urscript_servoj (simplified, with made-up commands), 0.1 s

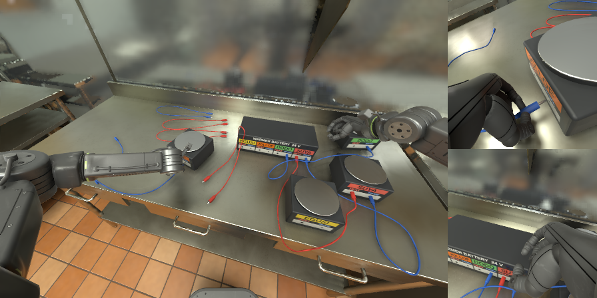R joints 92 81 -93 104 81 -40 58, 561 -357 210, 21 51 -84, 94 -34 3, 8, tips 15 24 90, 15 54 92, 6 36 62, -8 34 55, -18 33 50. L joints 81 42 -106 106 41 -78 147, 550 185 30, 27 -29 -92, -47 -87 14, 1, tips 15 -29 91, 15 -46 92, 6 -37 53, -9 -36 47, -19 -35 43. Torso joints 794. Base. Head 0 45. Camera 135 -1 566, 71 0 -71, 0 -100 0
right: servoj([1.6003, 1.4129, -1.6162, 1.8142, 1.4114, -0.7020, 1.0139])
right: rq_move(228)
right: set_thumb([0.015, 0.024, 0.090])
right: set_index([0.015, 0.054, 0.092])
right: set_middle([0.006, 0.036, 0.062])
right: set_ring([-0.008, 0.034, 0.055])
right: set_little([-0.018, 0.033, 0.050])
left: servoj([1.4061, 0.7390, -1.8524, 1.8487, 0.7095, -1.3700, 2.5741])
left: rq_move(253)
left: set_thumb([0.015, -0.029, 0.091])
left: set_index([0.015, -0.046, 0.092])
left: set_middle([0.006, -0.037, 0.053])
left: set_ring([-0.009, -0.036, 0.047])
left: set_little([-0.019, -0.035, 0.043])
set_torso([0.794])
set_base([0.000, 0.000, 0.0000])
set_head([-0.0009, 0.7845])

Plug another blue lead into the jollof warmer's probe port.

right: rq_move(227)
right: set_index([0.014, 0.054, 0.091])
right: set_little([-0.018, 0.033, 0.049])
left: servoj([1.4083, 0.7518, -1.8583, 1.8591, 0.6924, -1.3462, 2.5518])
left: rq_move(255)
left: set_thumb([0.016, -0.035, 0.088])
left: set_index([0.016, -0.040, 0.089])
left: set_middle([0.006, -0.038, 0.053])
left: set_ring([-0.009, -0.036, 0.046])
left: set_little([-0.018, -0.035, 0.044])
set_base([0.000, 0.000, 0.0002])
set_head([-0.0025, 0.7850])
